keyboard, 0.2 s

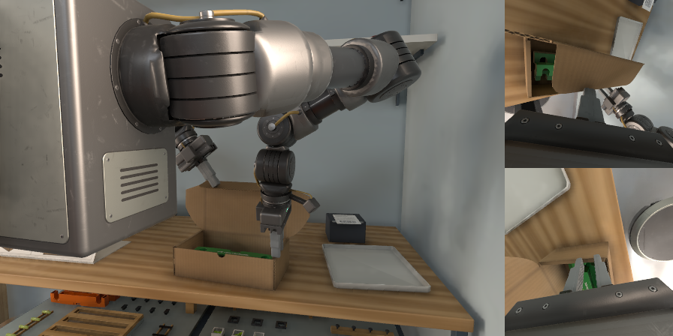R 59 271 749, 4 97 25, -30 25 -92, 20. L -103 131 875, 57 80 -20, 76 -60 -23, 0. Base. Camera 365, 0 10 99, 100 0 0

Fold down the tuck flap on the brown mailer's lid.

L> f17 s1 i1 j2
